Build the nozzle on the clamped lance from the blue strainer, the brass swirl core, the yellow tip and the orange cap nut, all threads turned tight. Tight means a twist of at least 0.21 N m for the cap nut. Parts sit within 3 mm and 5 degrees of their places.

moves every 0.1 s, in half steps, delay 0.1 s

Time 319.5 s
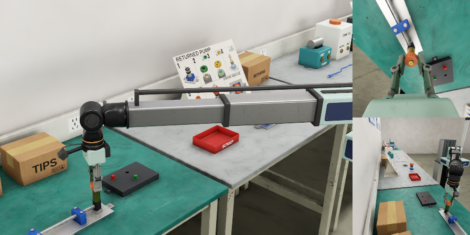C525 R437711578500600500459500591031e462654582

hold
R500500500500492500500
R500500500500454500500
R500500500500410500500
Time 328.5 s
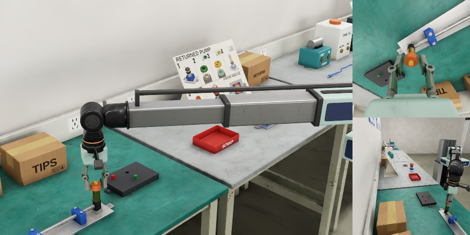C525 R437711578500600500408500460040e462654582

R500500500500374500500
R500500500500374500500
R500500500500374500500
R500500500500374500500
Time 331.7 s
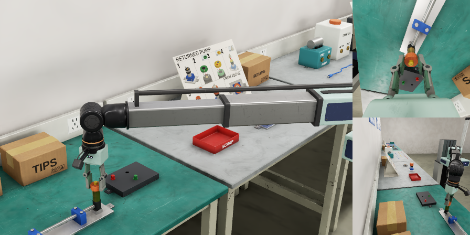C525 R437711578500600500407500536031e462655582

R500500500500560500500
R498500499500538500500
hold
R500500500
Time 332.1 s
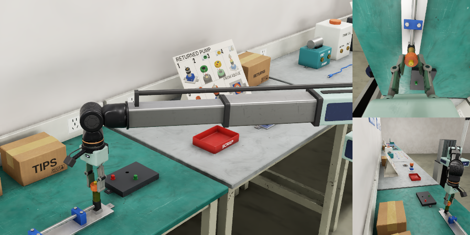C525 R437711578500600500421500562031e462655582

hold
hold
R500500500500504500525
hold
hold
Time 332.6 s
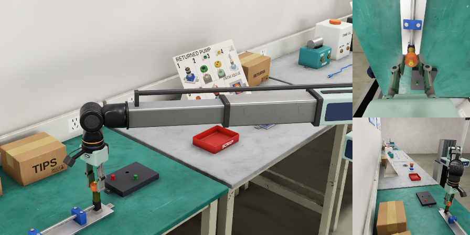C525 R437711578500600500422500563030e462655582

hold
hold
hold
R500490500
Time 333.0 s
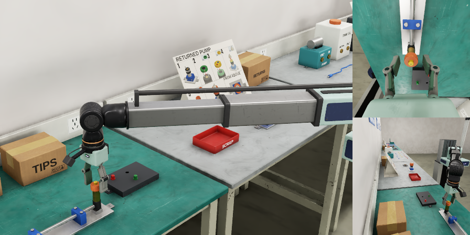C525 R437711578500600500423500564056e462655582

R500470500
R502442501
R508412502
R522396504
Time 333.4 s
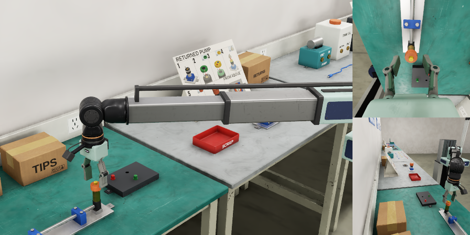C525 R437705578500600500423500564056e462651582

R540394507
R552406508
R550428507
R536452506
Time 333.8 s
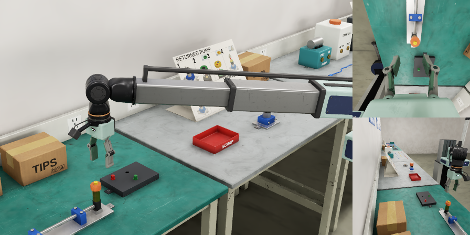C525 R443688579500600500423500564056e467635583

hold
hold
hold
R500500500
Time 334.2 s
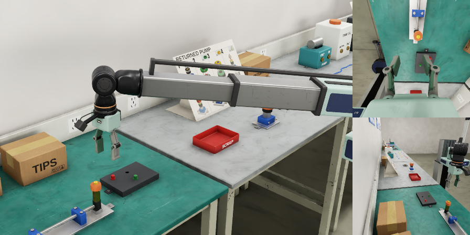C525 R447684580500600500423500564056e471630584

hold
hold
hold
hold
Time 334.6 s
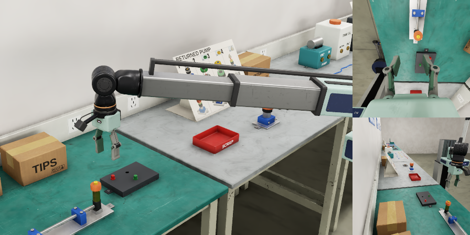C525 R447684580500600500423500564056e471630584

hold
hold
hold
hold
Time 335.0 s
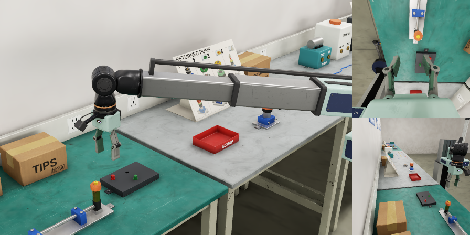C525 R447684580500600500423500564056e471630584

done
